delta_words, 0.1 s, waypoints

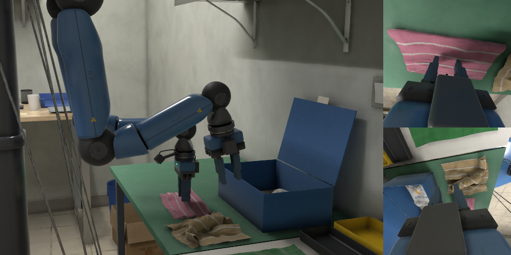R 103 358 1240, 18 98 10, -93 21 -31, 33. L -23 503 1525, -1 100 1, 22 1 -97, 40. Base. Camera 1334, 0 18 98, 100 0 0

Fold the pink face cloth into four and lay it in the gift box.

R right 0 L right 0 ccw 2 B500500500
